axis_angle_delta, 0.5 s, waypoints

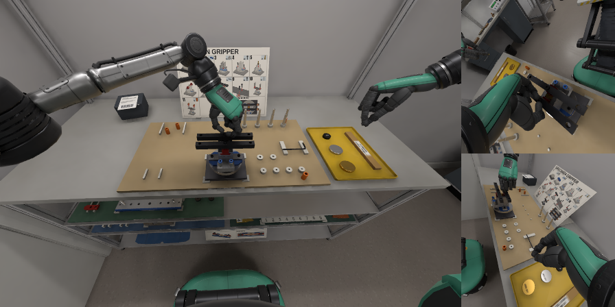R 475 -398 204, -24 25 -94, 72 70 0, 0, tips 10 45 124, 21 48 124, 6 44 69, -10 41 61, -22 40 55. L 499 -10 150, 3 6 -100, 48 87 7, 0, tips 17 -35 106, 19 -56 108, 7 -43 68, -10 -42 60, -22 -40 55. Base. Head -3 40. Camera 146 -5 457, 67 -4 -74, -5 -100 1

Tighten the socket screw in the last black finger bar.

right position: 0.0 0.0 0.0; rotation: 0.20 -0.68 0.71 0.5; gripper: 0.0; thumb: 0.2 0.1 0.0; index: 0.0 -0.1 0.0; middle: 0.0 0.0 0.0; ring: 0.0 0.0 0.0; little: 0.0 -0.1 0.0
left position: 0.0 0.1 -0.1; rotation: 0.01 0.01 1.00 7.1; gripper: 0.4; thumb: 0.0 0.1 0.0; index: -0.1 -0.4 0.0; middle: 0.0 0.0 0.5; ring: 0.0 0.0 0.2; little: 0.0 0.0 0.2
base: 0.0 0.0 0.0
head: 0.1 -0.7
